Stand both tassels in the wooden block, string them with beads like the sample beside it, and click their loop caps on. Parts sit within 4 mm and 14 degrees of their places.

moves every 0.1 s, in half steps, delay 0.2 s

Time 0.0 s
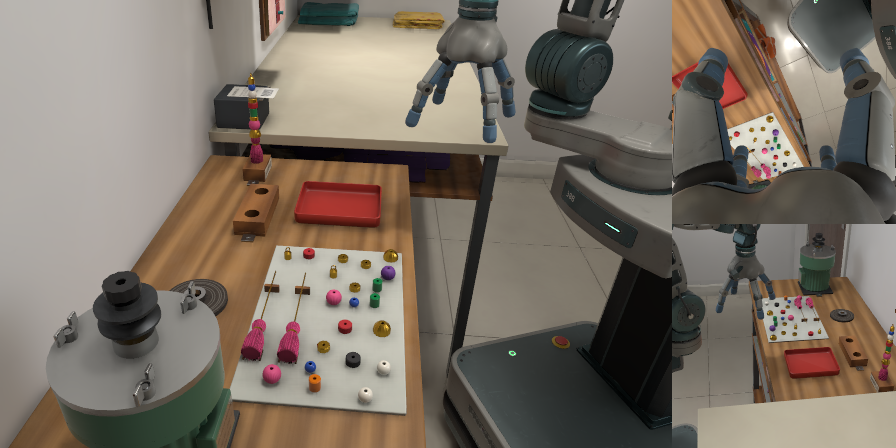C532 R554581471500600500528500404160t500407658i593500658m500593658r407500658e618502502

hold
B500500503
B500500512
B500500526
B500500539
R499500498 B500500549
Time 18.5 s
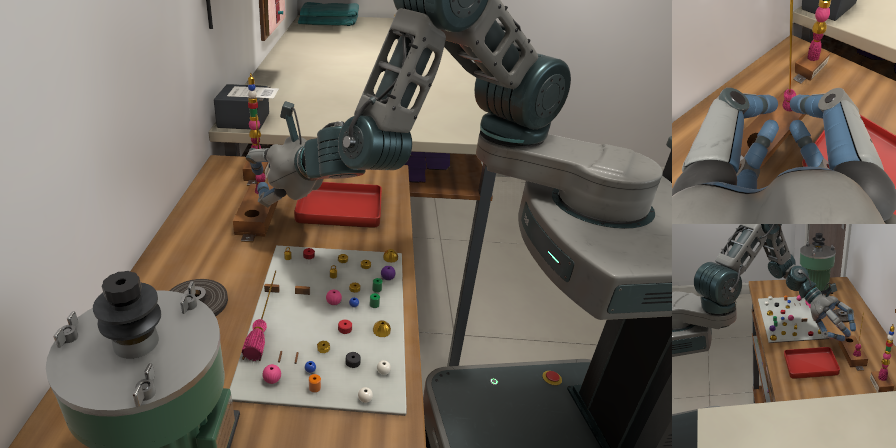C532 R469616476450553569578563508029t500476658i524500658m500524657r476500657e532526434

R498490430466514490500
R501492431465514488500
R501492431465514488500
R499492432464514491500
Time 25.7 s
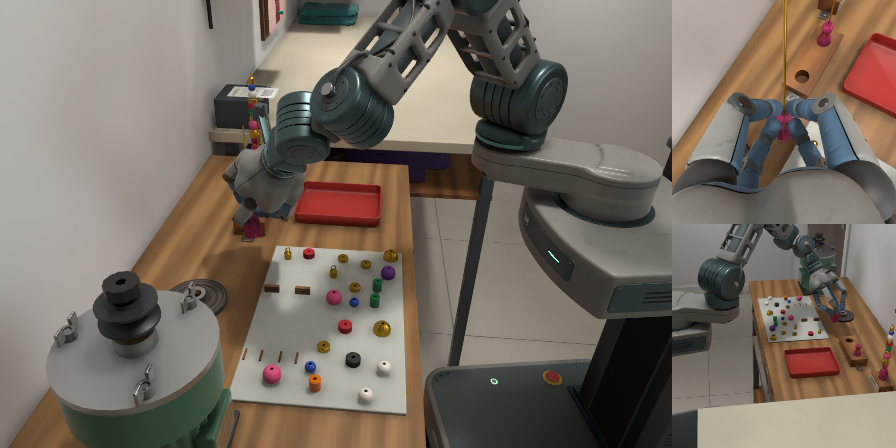C532 R464611446461572558581557485016t500484657i516500657m500519658r481500658e535520427

R493500552534486510500i494501497m499493497r507501497
R494500554534486510500i494501497m499493497r507501497
R494502554532488511500i494501497m499493497r507501497
R495506547524492507500i494501497m499493497r507501497
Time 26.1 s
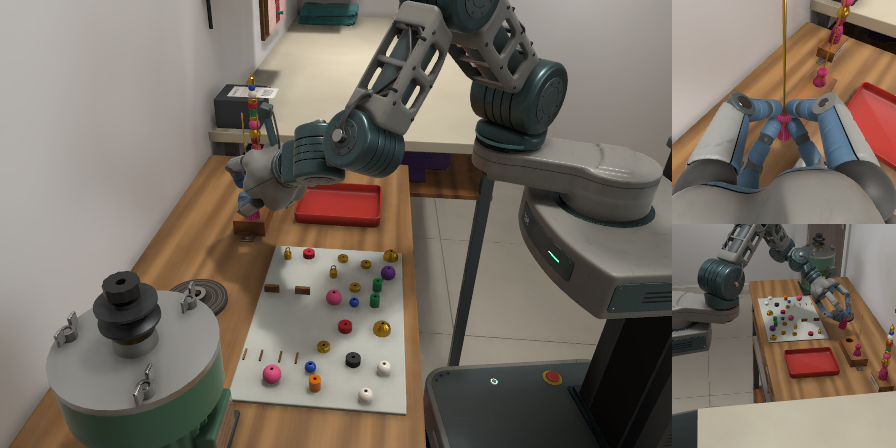C532 R462610457451553569577563507016t500484657i516500657m500519658r481500658e533524423

R495510536512496504500i494501497m499493497r507501497
R497510525i494501497m499493497r507501497
R499506513i494501497m499493497r507501497
Ri494501497m499493497r507501497e503506507
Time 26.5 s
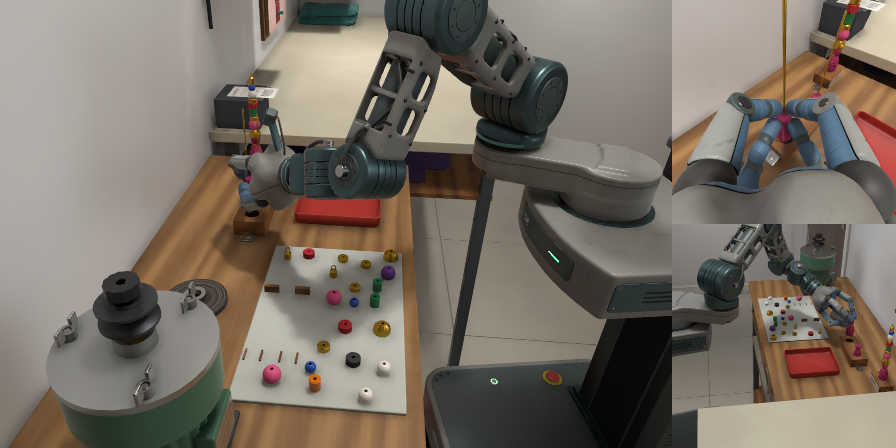C532 R461611466445541573574565519016t500484657i516500657m500519658r481500658e529531422

Ri494501497m499493497r507501497
Ri494501497m499493497r507501497
R499502498i494501497m499493497r507501497
R501508497i494501497m499493497r507501497
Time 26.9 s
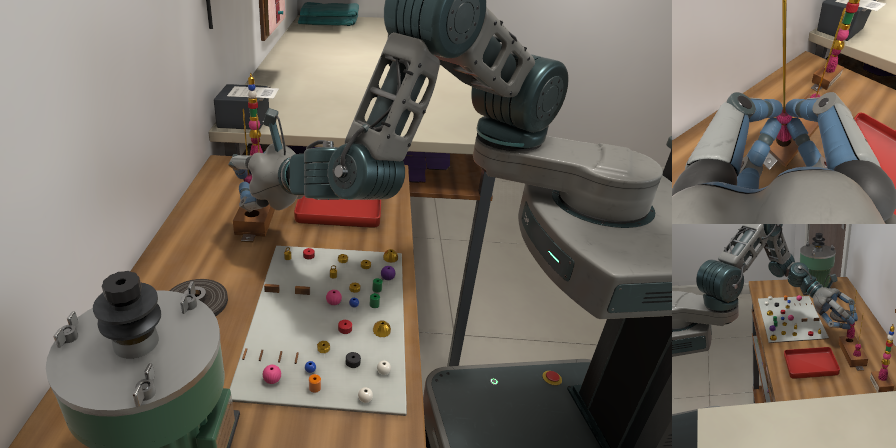C532 R461612467445541573574565519016t500484657i516500657m500519658r481500658e529532424

R501512497i494502497m499493497r507502497
R501516497i494502497m499493497r507502497
R500516500i494502497m499493497r507502497
R501512502i495502497m499493497r507502497
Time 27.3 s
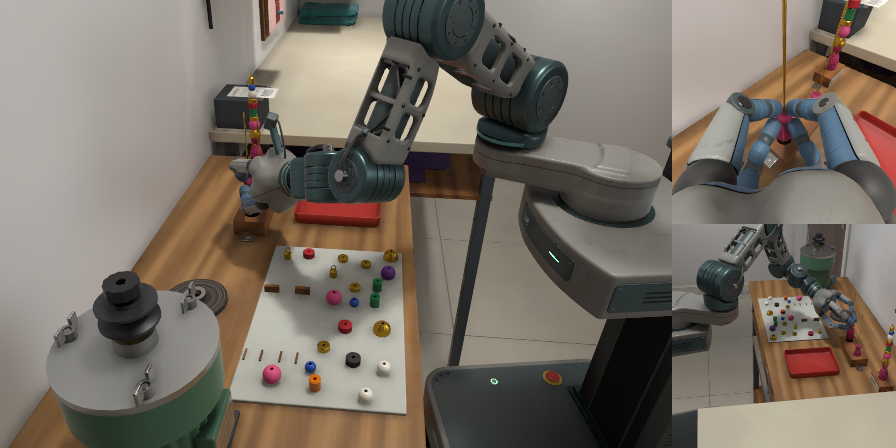C532 R461614467445541573574565519016t500484657i516500657m500519658r481500658e529533423

R500510500i495502497m499493497r507502497
R500510500i494502497m499493497r507502497
R500508500i494502498m499493497r507502497
R501504502i494502498m499493497r507502497
